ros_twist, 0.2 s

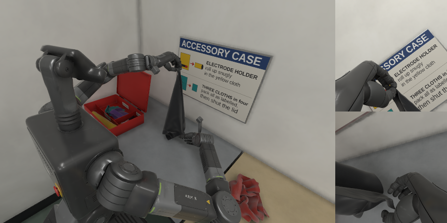R 530 -79 909, -14 86 -49, 90 -9 -42, 38, tips 15 21 124, 21 74 125, 4 75 125, -13 75 122, -28 77 110. L 542 11 1291, 72 -17 -67, -65 16 -74, 0, tips 15 -46 121, 21 -56 125, 4 -56 124, -13 -53 122, -27 -55 109. Base. Camera -92 -469 1559, 64 54 -55, 67 -74 5

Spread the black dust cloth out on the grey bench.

right_twist: {linear: {x: 0.000, y: 0.000, z: 0.000}, angular: {x: 0.00, y: 0.00, z: 0.00}}
right_gripper: {position: 0.036}
right_thumb: {thumb_x: 0.000, thumb_y: -0.006, thumb_z: 0.000}
right_index: {index_x: 0.000, index_y: -0.002, index_z: 0.005}
right_middle: {middle_x: 0.000, middle_y: -0.006, middle_z: 0.001}
right_ring: {ring_x: 0.000, ring_y: -0.011, ring_z: 0.000}
right_little: {little_x: 0.000, little_y: 0.000, little_z: 0.000}
left_twist: {linear: {x: 0.000, y: 0.000, z: 0.000}, angular: {x: 0.00, y: 0.00, z: 0.00}}
left_gripper: {position: 0.000}
left_thumb: {thumb_x: 0.000, thumb_y: 0.000, thumb_z: 0.000}
left_index: {index_x: 0.000, index_y: 0.000, index_z: 0.000}
left_middle: {middle_x: 0.000, middle_y: 0.000, middle_z: 0.000}
left_ring: {ring_x: 0.000, ring_y: 0.000, ring_z: 0.000}
left_little: {little_x: 0.000, little_y: 0.000, little_z: 0.000}
cmd_vel: {linear: {x: 0.000, y: 0.000}, angular: {z: 0.00}}
